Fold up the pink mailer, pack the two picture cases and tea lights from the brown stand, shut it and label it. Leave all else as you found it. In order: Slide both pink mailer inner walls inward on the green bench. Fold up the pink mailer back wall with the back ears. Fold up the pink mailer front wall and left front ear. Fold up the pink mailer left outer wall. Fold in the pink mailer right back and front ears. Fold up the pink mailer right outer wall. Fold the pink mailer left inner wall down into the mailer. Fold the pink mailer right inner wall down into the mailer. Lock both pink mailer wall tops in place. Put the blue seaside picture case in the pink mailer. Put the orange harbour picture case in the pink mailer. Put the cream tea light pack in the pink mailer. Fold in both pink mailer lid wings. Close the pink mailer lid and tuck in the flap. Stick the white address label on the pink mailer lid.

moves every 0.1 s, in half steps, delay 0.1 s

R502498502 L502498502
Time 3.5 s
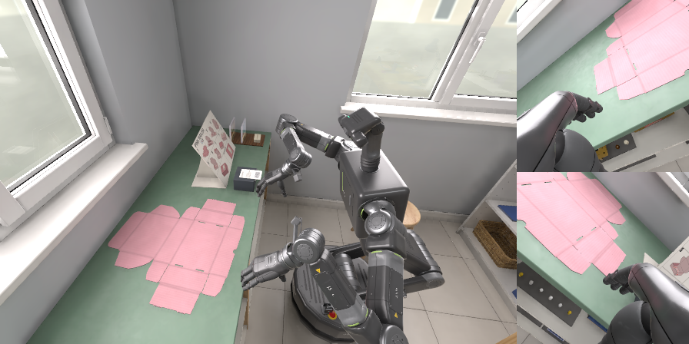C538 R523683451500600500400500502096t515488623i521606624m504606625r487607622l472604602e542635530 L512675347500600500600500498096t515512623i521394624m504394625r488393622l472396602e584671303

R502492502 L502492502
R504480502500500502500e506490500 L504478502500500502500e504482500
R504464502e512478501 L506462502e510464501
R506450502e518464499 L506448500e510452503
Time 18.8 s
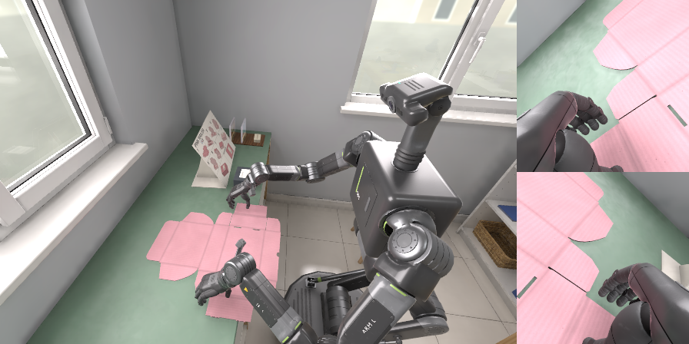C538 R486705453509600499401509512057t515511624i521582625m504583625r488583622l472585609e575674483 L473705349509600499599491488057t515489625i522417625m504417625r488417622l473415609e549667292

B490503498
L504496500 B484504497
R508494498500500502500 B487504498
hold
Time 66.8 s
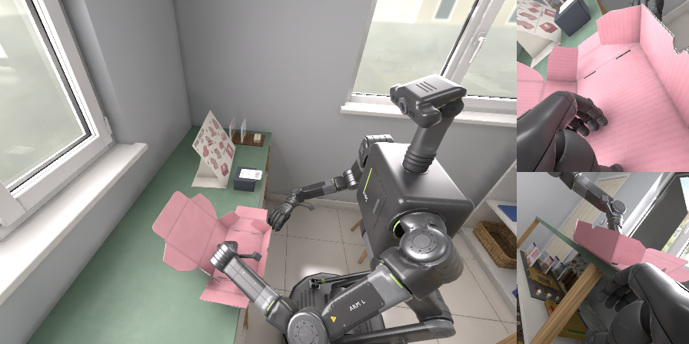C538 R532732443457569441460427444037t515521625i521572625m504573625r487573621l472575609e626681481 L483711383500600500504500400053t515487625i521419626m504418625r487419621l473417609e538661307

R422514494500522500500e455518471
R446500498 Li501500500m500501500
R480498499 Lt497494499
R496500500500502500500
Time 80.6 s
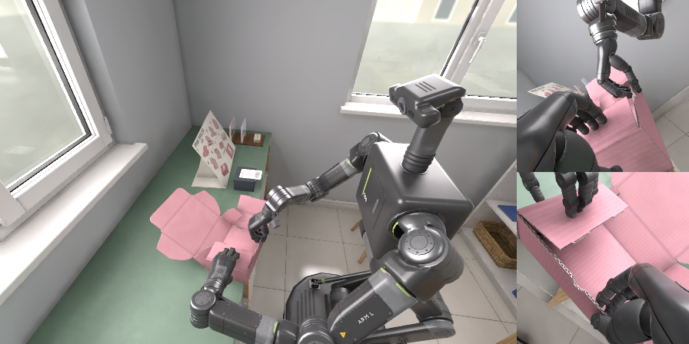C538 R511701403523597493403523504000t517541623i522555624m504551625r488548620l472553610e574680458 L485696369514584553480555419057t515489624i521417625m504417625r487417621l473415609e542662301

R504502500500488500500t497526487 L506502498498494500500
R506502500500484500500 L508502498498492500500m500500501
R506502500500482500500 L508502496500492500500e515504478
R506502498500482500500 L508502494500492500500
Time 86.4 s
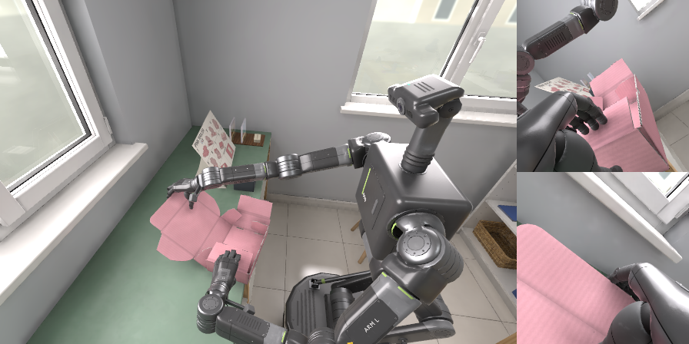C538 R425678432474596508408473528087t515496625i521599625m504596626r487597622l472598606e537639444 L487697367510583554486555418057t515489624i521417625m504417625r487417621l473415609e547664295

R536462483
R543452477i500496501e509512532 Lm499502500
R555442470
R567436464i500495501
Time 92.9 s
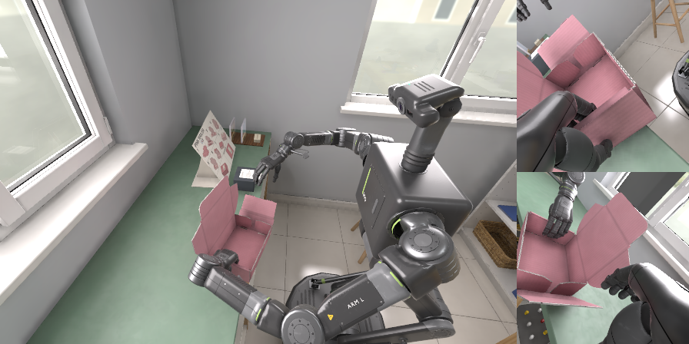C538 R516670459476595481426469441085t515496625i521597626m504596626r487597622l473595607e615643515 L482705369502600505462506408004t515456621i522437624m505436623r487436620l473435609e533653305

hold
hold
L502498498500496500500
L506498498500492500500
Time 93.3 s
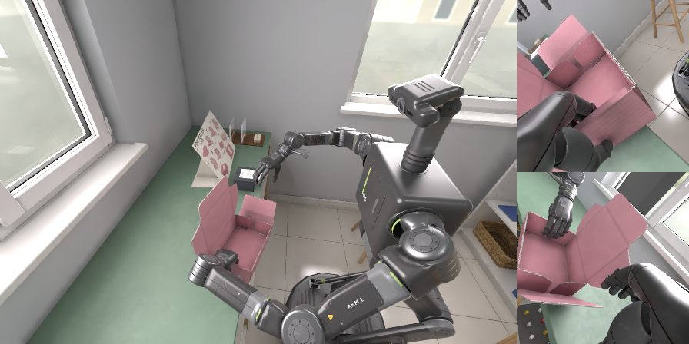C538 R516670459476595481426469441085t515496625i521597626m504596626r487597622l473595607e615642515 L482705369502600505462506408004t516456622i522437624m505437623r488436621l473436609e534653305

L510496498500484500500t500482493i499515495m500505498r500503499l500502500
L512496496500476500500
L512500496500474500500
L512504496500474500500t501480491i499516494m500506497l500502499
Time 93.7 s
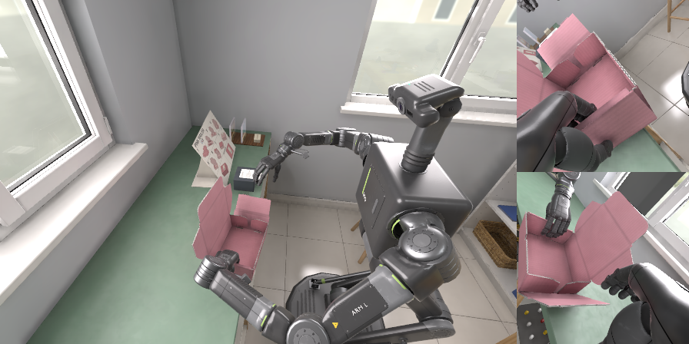C538 R516670459476595481426469441085t515496625i521597626m504596626r487597622l473595607e615642515 L484705368501600505474505403004t515456623i521438624m505437623r488437620l473436609e536655301

L512506498500478500500
L508504498502484500500
L504502500502492500500
hold
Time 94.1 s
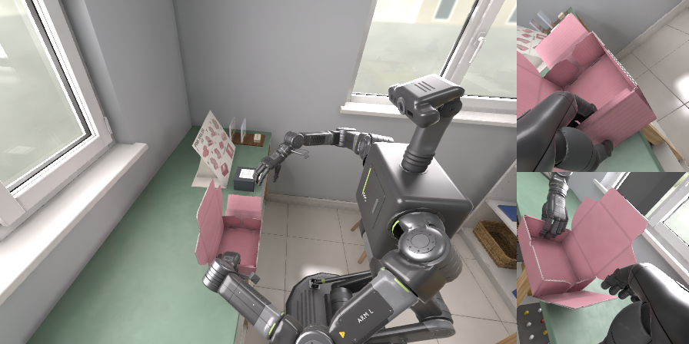C538 R516670459476595481426469441085t515496625i521597626m504596626r487597622l473595607e615642515 L486706368501600506488506401004t515456623i521438624m505437623r488437620l473437609e540657296

hold
Lt500483492i499514495m500505498l501500500
Lt500493497i500506498m500502499r500501500
L502498498t500501500i500499500m500499500r500499500l499500500
Lt500501500l499499500
Lt500501500i500498500m500498500r500498500l499498500
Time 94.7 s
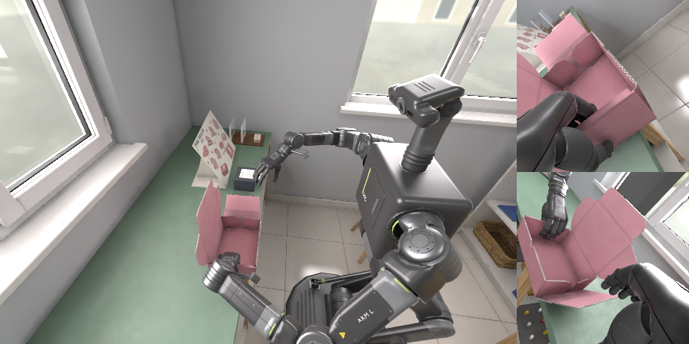C538 R516670459476595481426469441085t515496625i521597626m504596626r487597622l473595607e615642515 L486706368501600505488506401006t516457623i521437625m504437623r488437620l473437609e541657296

Lt500502500i500498500m500498500r500497500l500497500
Lt500505500i500496500m500496500r500495500l500495500
Lt500518501i500490500m500489501r500489501l500490500
Lt500523501i500485500m500483501r500487501l500486500
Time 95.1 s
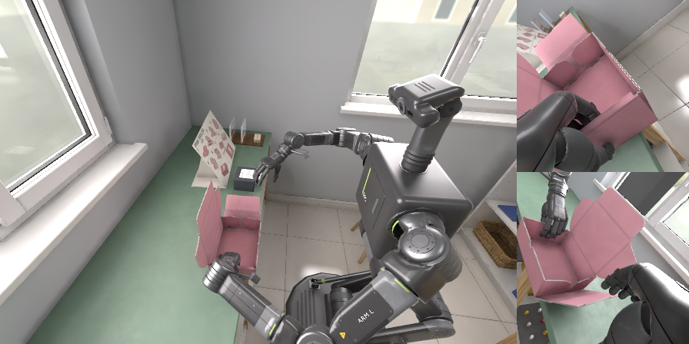C538 R516670459476595481426469441085t515496625i521597626m504596626r487597622l473595607e615642515 L486706368501600506488506401012t515461623i521434625m504434623r488433620l472433609e541657296

Lt500523501i500483501m500482502r500486501l501487500
Li500490500m500489501r500489500
Lt500508500i500497500m500497500r500495500
Li500502500m500502500r499500500l500497500
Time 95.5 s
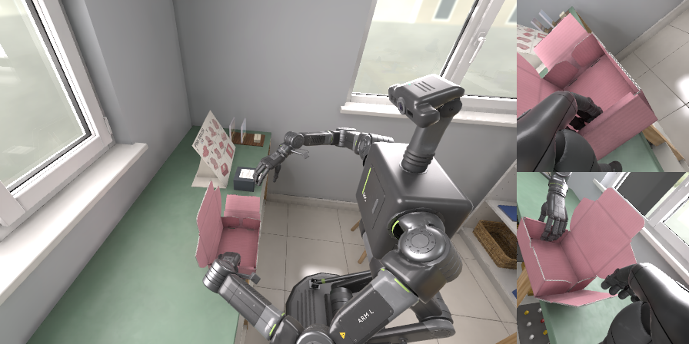C538 R516670459476595481426469441085t515496625i521597626m504596626r487597622l473595607e615642515 L486706368501600506488506401056t515486624i521415626m504414625r488417622l473418609e541657296

Lm500503500
L500496498r500501500l499498500
L500470498
L500434498
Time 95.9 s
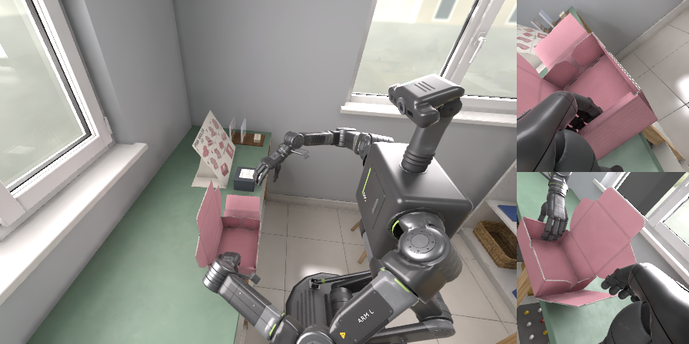C538 R516670459476595481426469441085t515496625i521597626m504596626r487597622l473595607e615642515 L486706368501600506488506401057t515489624i521417625m504416625r487417622l473415609e541657296

L502414502498498500500
L500416510498496500500
L497440532498486500500
L496468556496476500500
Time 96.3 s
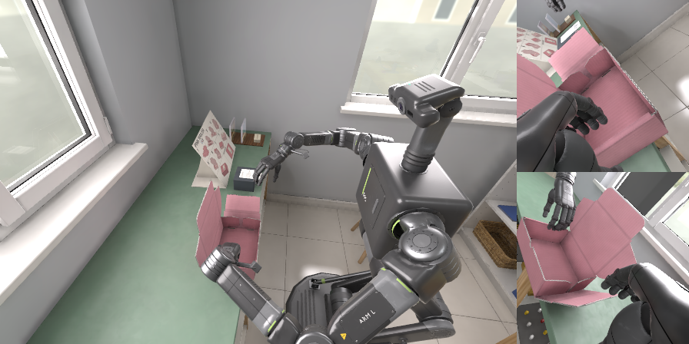C538 R516670459476595481426469441085t515496625i521597626m504596626r487597622l473595607e615642515 L486691369500600505490505401057t515489624i521417626m504417625r488417622l472415609e538652294

L494486570494472500500
L494490572494470500500e477492541
L495492550496480500500
hold
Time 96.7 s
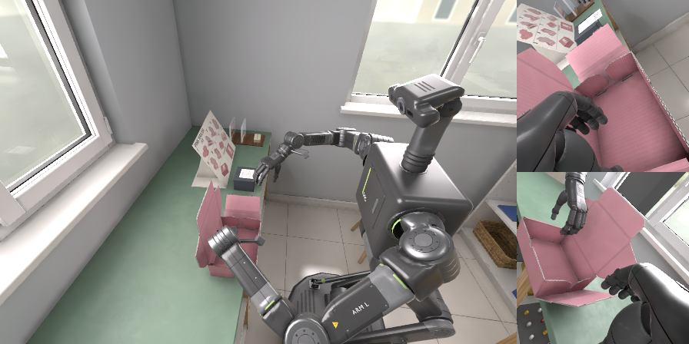C538 R516670459476595481426469441085t515496625i521597626m504596626r487597622l473595607e615642515 L484687382500600501509501400057t515489624i521417626m504417625r488417622l472415609e534651301

hold
L502498496
R500500498m500499500r500499500l499497501 L502500498
R484526508494498508500t500506500i500494500m500493500r500494500l499494502 L502534502
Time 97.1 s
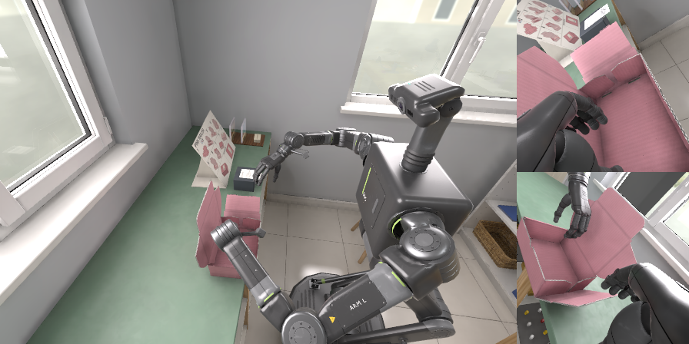C538 R516670459476595481426469441085t515496625i521597626m504596626r487597622l473595607e615642515 L484686385500600500512500401057t515489624i521417626m504417625r488417622l472415609e533650302

R467558519485496518500t500511500i500490500m500489500r500489500l499494501e511564470 L500578506
R463582521481496525500t500510500i500490500m500489500r500489500l499497500 L500602504
R466590517481496525500t500508500i500492500m500495500r500496500l499500499 L500602502
R480594509485498520500t500503500i500497500m500497500r500496500l499502499 L502582498
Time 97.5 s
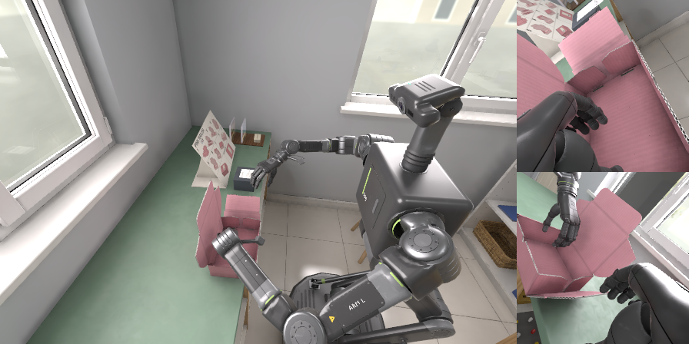C538 R510680462467590472431456443066t515506625i521588626m504586626r487587622l473584611e616654510 L484700386500600500512500401057t515489624i521417626m504417625r488417622l472415609e535656305

R494596498488498516500t500502500i500497500l499503498 L502558498
R497592482490496514500i500500499l499503498 L502530496
R493584468490490512500t500510499i500495499m500496499l499503498 Lt499499500
R491554472494490508500t500501500i501500500m500499500l499505498 Li499499500
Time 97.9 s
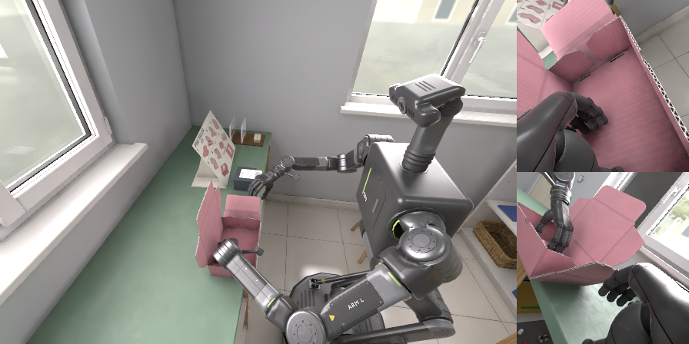C538 R507700461456581461439442447059t515509625i521583626m504584626r487584622l473582611e618671495 L484711386500600501512501401058t516490624i521418625m504417625r488417622l472415609e538660307

R494520486l500500499
Rt500496500i500502500l499504499 L502518494
Rm500501500 Li500498500
Rl499504498 Lt499498500
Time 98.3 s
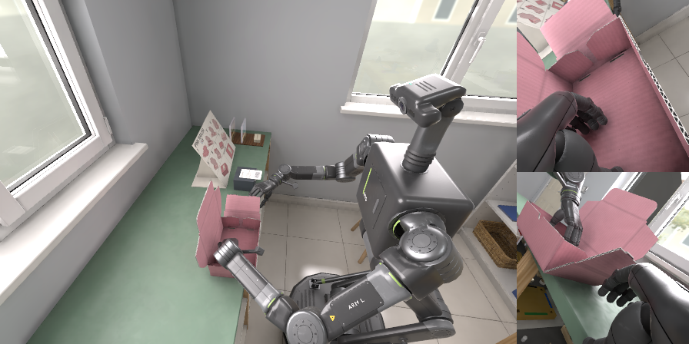C538 R506707458455578457443438446057t515511625i521583625m504582626r487583622l474581611e615677489 L484711386500600501512501401058t515490624i521418625m504417625r488417622l472415609e538660307

Rl499503499 Lm499500500
R496500498l499503499 Lt499498501m499500501
R494502500
R494500500
hold
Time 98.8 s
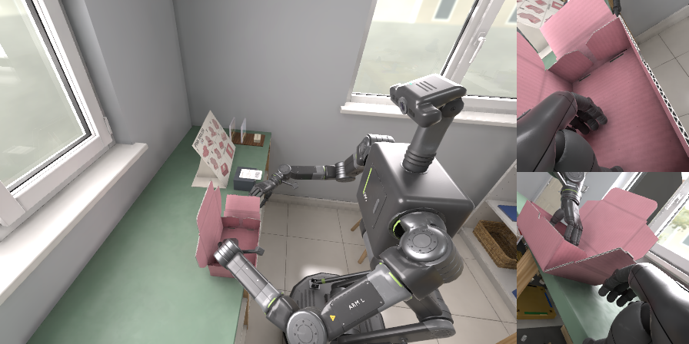C538 R506708458455579457443438446058t515511624i521583625m504583626r487583622l473582611e615677489 L484711386500600500512500401058t515490625i521417625m504417625r488417622l472415609e538660307

Li500501500
hold
R494500492500498500500 Lt500494499i500504500m500502500
R481498471502488498500 Lt500490499i500506500m500503500
R468496449502480498500
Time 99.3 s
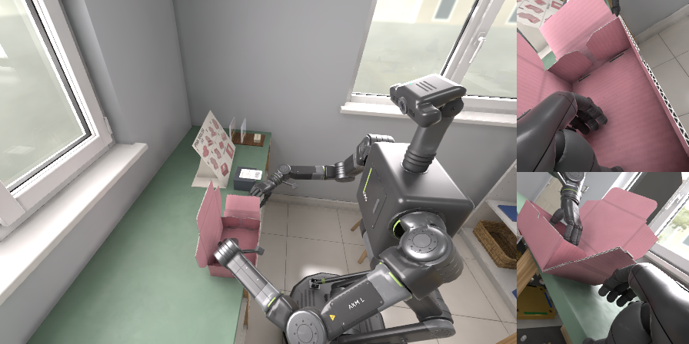C538 R506707457455578457444438445058t515511624i521583625m504583626r487583622l473582611e614677489 L484711386499600500512500401058t515490625i521417625m504417625r488417622l472415609e538660307

R462494441502476498500 Lt500491500i500504500m500502500
R460494441502474498500t496505500 Lt500494500i500502500
R456490445506472498500t492509500 Lt500496500i500501500m500499500
R454488451510468498500t491512500 Lt501498500
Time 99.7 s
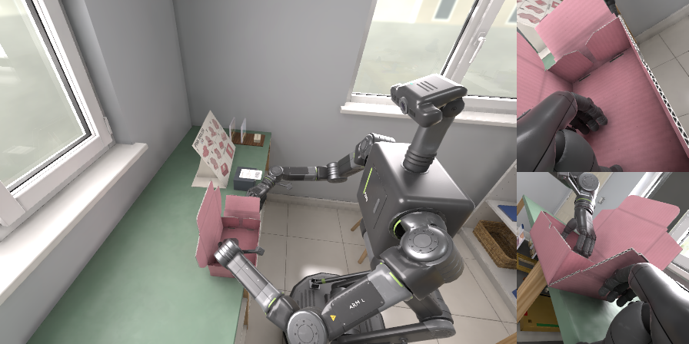C538 R501707446465580452452440436067t525501624i521583625m504583626r487583622l473582611e602677487 L484711386499600500512500401054t515488624i521418625m504419625r488417622l472415609e538660307

R453484457512466498500t487516501
R455472467510464500500t481520501 L500518496500500498500t501499500i501500500
R460456487508462504500t475524501
R480456501506460500500t488508499 Lt500499500i500499500
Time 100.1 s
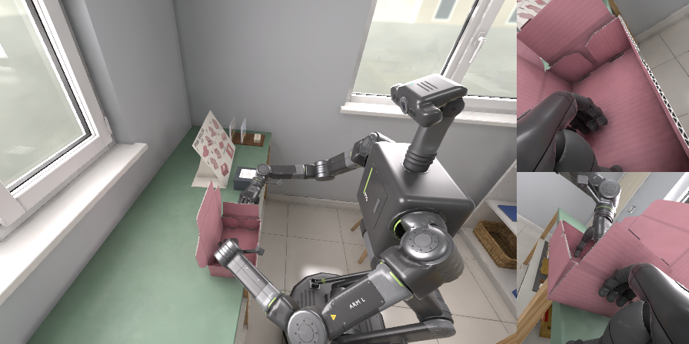C538 R494703438480585452466448422060t523508625i521582625m504583626r487583622l473582611e585673485 L484711386500600500512500401055t515488624i521418625m504419625r488417622l472415609e538660307

R490448506502462500500t499496500
R492446500500466500500t502493501 L504518494t499500500
R491456480496478502500m500502500
R493474458492488500500t502498500
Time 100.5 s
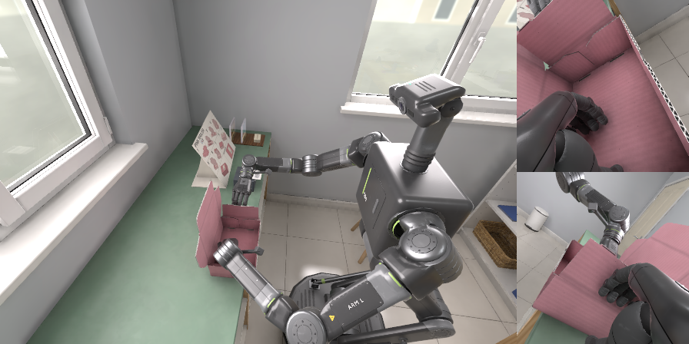C538 R491693439493586450489449414055t513513624i521583625m504582625r487583622l473583611e569664484 L484711386500600500512500401055t516489624i522418625m504418625r488417622l472415609e538660307

R494500446490494500500t501499500
R494518444492498500500m500502500e491512474
R494536448498500500500m500503500e495514478
R497542460504502500500i500504501
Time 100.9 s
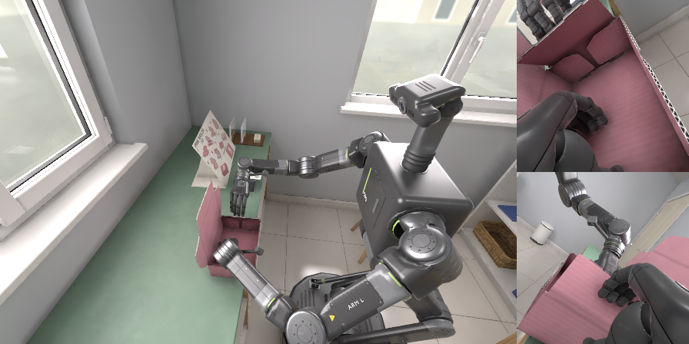C538 R490692429496583444494444417055t515511625i521580625m504582625r487583622l473583611e566665479 L484711386500600500512500401055t515489624i522419625m504419625r488417622l472415609e538660307

R497530476
Ri500499500m500502501
Ri500499500
hold
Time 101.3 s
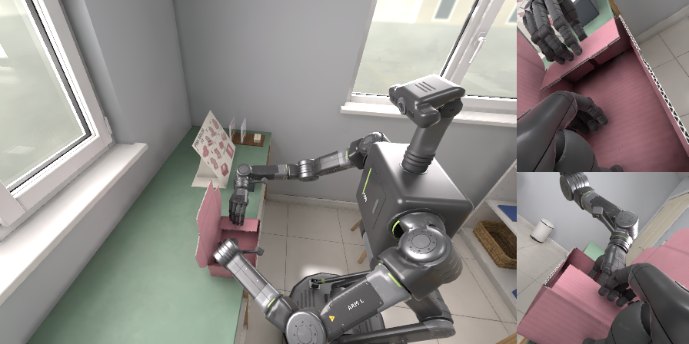C538 R489697424495584445493445417059t515511625i521584626m504585625r487583622l473583611e565667476 L484711386500600500512500401055t515489624i522418625m504419625r488417622l472415609e538660307

Ri500499500
R500502498504500500500t500503500i500497500m500497500r500497500l499505498
R502508496518498497500t500505500i500496500m500495500r500495500l499503498
R502514494530498497500i500495500r500495500l499503498
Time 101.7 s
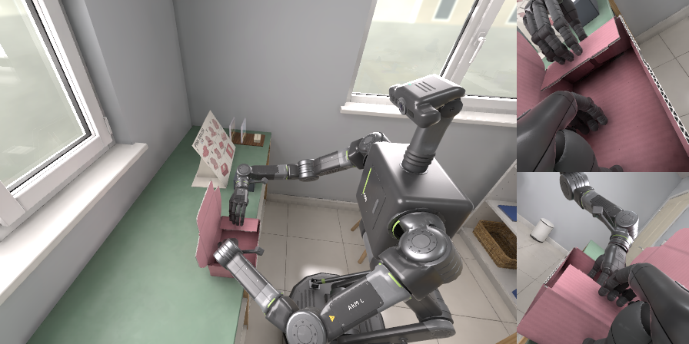C538 R489697424495584446493446416058t515511625i521583626m504585625r487583622l473583611e565667476 L484711386500600500512500401055t515489624i522418625m504419625r488417622l472415609e538660307

R502518494536500497500t500504500i500501500m501500500r500495500l499502498
R502520494538500497500t500504500m500501500r500495500
R502522494538500497500t500504500i500502500r500495500
R500524494538500497500t500504500r500499500l500497500
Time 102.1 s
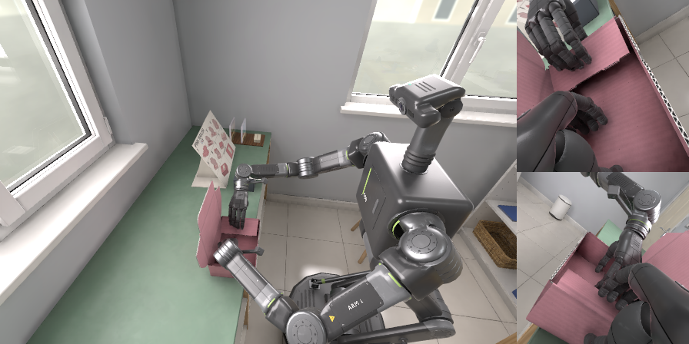C538 R490701424497595467493467406052t515516625i521582626m504583625r487577622l473584610e564664478 L484711386500600500512500401055t515489624i522418625m504419625r488417622l472415609e538660307

R500526494536500497500t500504500l500494500
R498524494532500497500t500504500r500501500
R498518498524500497500t500504500l500496500
R500512502516500498500t500504500l500495500 L502508496
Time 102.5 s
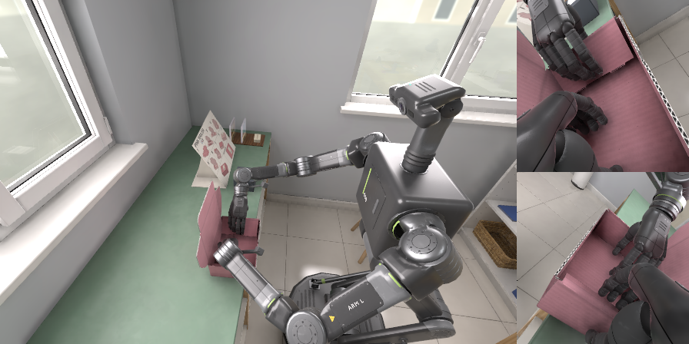C538 R490706424499600493493493401047t515521625i521583626m504584625r487578622l473579609e561662477 L484711386500600500512501401055t515489624i522418625m504418625r488417622l472415609e538660307

R500504506t500500499i500499500m500499500l500501500 L502472496
R500498506t500506499i500496500m500497500l500502500 L502428496
R502492508 L500394500t500501500m500499500
R504490508496500502500t500506499 L504390500e478456485
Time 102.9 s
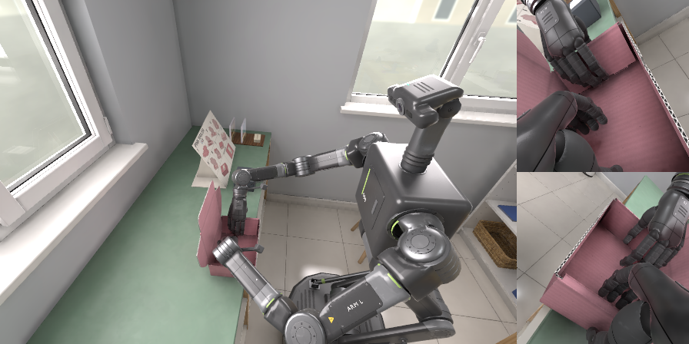C538 R490708425500600500493500400044t515524624i521582626m504583625r487578622l473579609e560661477 L483705386500600500513500401056t515489624i521417625m504418625r488417622l472415609e537658305

R504490506492500502500t500506498i500495499m500497499r500498499l500499500 L504394500500498500500
R502490506490500500500t501507498l500498500 L502406500
R502492506490500500500t501508498i500494499m500497499r500497499 L502442500
R502492504490500500500t501508499m500498500 L502480500
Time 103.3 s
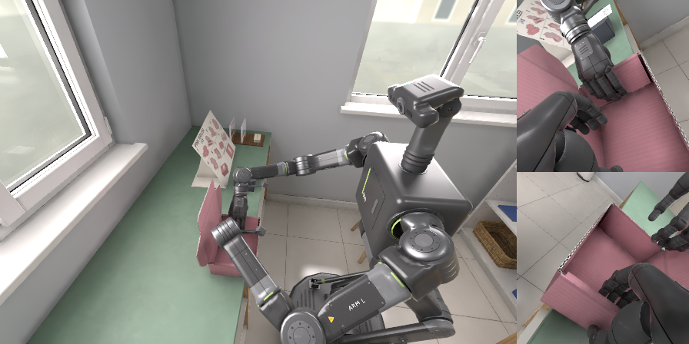C538 R490706426499600495493495400038t515527623i521579625m504580625r487577621l473578609e561661478 L484683386500600500513500401057t515489624i521417625m504417625r488417622l472415609e532650303

R502494504490498500500t500509498i500495500m500498500
R500494502488496500500t500509498i500494500m500497500r501498500l500499500
R502496502486496500500t500510498i500493500m500497500r501497500l500498500
R502494502486496500500t500510498i500492499m500496500
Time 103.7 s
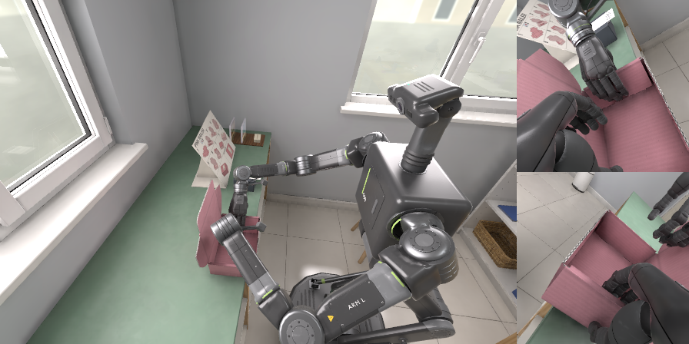C538 R490705427499599487494487401032t516531623i521577625m504578625r487576621l473577609e562662478 L484681386500600500513500401057t515489624i521417625m504417625r488417622l472415609e532649303

R502496502488496500500t500511497i500491498m500496499l500498500
R500496500490494502500t500510497i500490498m500496499l500497500
R500496500490494500500t501510497i500490499m500496500r500499500
R500494502490496500500t501510497i499490498m500496500r500498500l500498500
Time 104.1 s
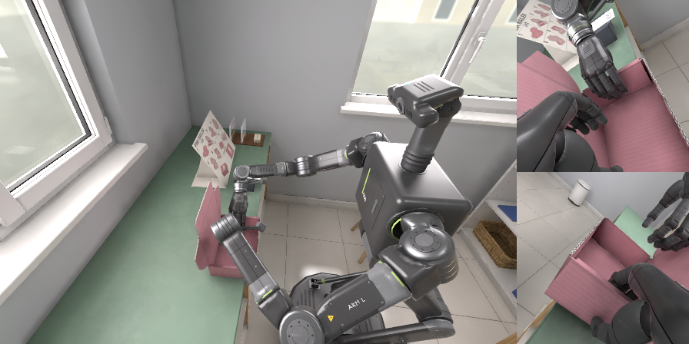C538 R490705427499598478498478402021t516537622i521573625m504573624r488573621l473574609e562662478 L484681386500600500513500401057t515489624i521417625m504417625r488417622l472415609e532649303

R502496502490498500500t501512496i499489498m500496499l500498500
R502498502492500500500t501514495i499488497m500495499l500498500
Rt501515495i500487497r500498500l500498500
R502498500502500500500t501516494m500495499
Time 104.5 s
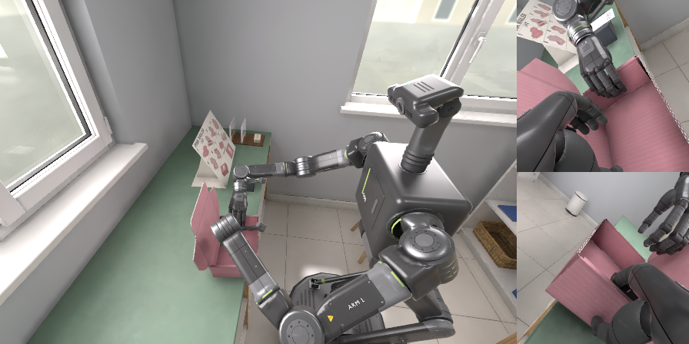C538 R490704427500596472499472404019t516538622i520572625m504572624r488572621l473572609e562663477 L484681386500600500513500401057t515489624i521417625m504417625r488417622l472415609e532649303

R502498496514500502500t502517493i500486496m501494498r500498500l500499500
R502498494526500501500t502518493i500485496r500497500l500499500
R502500494532500499500t502519492i500484496m500494498
R502502494530500499500t502521491m500494498
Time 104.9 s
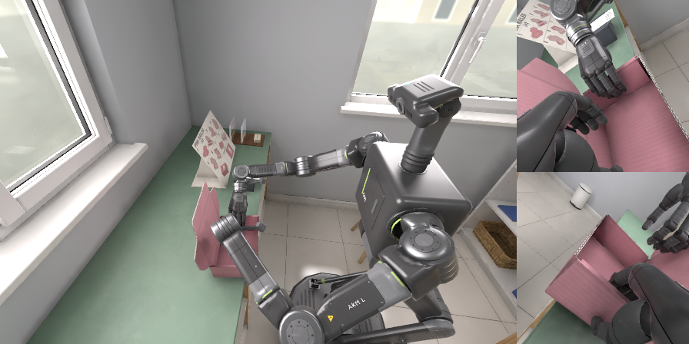C538 R490705427499598481499481402019t516538623i521571625m504571624r488570621l473570609e561662477 L484681386500600500513500401057t515489624i521417625m504417625r488417622l472415609e532649303

R502500496520500499500t502524490m500494499r500497499l500499500
Rt503526488i499485496
hold
Rt503528487i499484496m500494499l500499500
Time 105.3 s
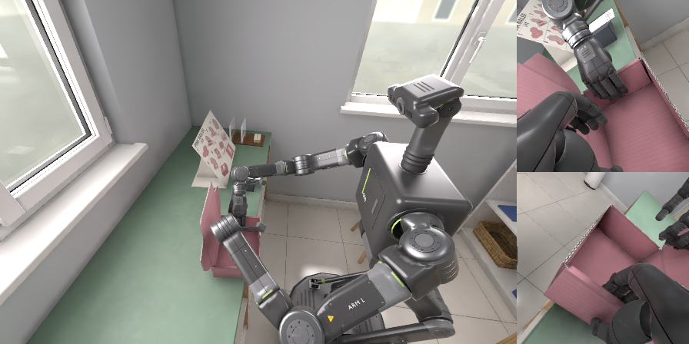C538 R490705427500600495499495400018t515536623i521569625m504569624r488569621l473569609e559660477 L484681386500600500513500401057t515489624i521417625m504417625r488417622l472415609e532649303

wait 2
R504500500
R506500500 L500496500
R504498500502500500500
R502498500
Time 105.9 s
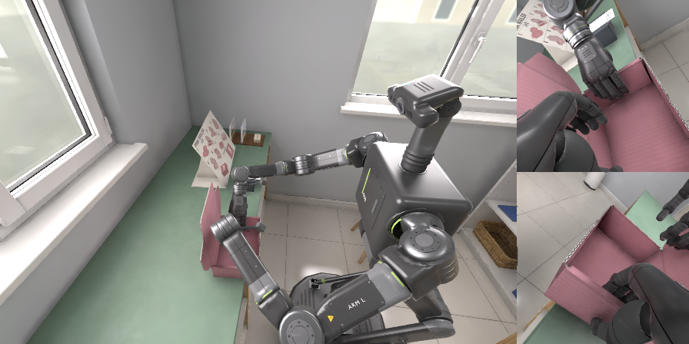C538 R490705427500600495499495400018t515536623i521569625m504569624r488569621l473569609e560660477 L484681386500600500513500401057t515489624i521417625m504417625r488417622l472415609e532649303

hold
hold
R502496502488500500500
R502494504474500501500
